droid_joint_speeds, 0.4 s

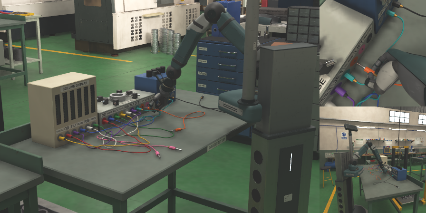R joints -39 38 113 6 111, 472 371 30, 3 75 -66, 44 -60 -67, 0, tips 20 34 107, 19 54 110, 7 44 63. Torso joints 665. Base. Camera -1701 1440 767, 85 -44 -28, -46 -89 0

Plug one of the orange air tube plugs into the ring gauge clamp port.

[0.01, 0.04, -0.08, 0.02, 0.03, 1.00, 0.000, 0.000, 0.000, 0.000, 0.000, 0.000, 0.000, 0.000, 0.000, 0.000, 0.000, 0.000, 0.000]
